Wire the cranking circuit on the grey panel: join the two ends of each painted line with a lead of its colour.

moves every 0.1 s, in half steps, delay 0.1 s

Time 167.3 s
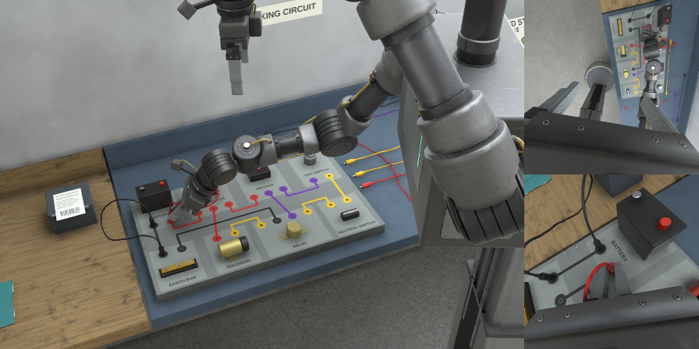C539 R421771547433574501501499600013e532720564 L480638497500600500506500600110e525563441

hold
hold
R503514501
R503508501
R503502501
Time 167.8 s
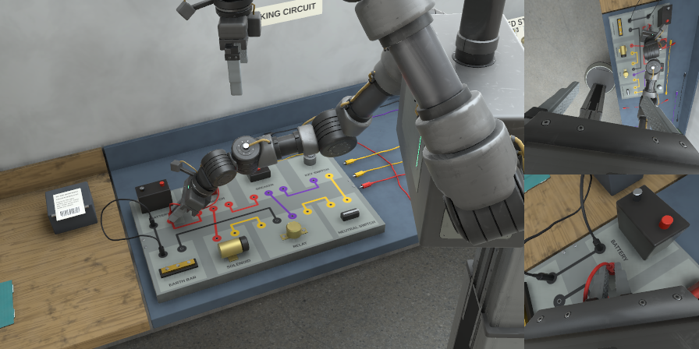C539 R421771547434575501501499600013e532720564 L479638497500600500506500600110e525563441

R502498499
R502496499
hold
hold
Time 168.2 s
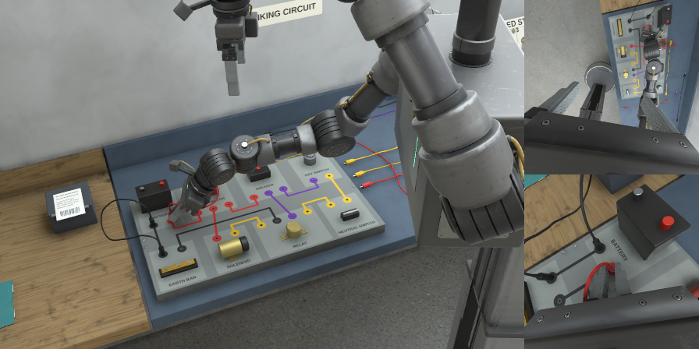C539 R421771547435576501500499600013e531720563 L478638497500600500506500600110e525563441

hold
R502498499
hold
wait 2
R502498499500500500515
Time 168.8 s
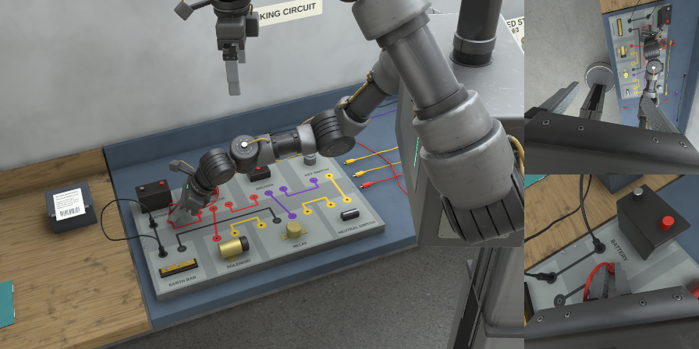C539 R421771547435576501500499600013e531720563 L478638497500600500506500600110e525563441

hold
hold
hold
R504494502
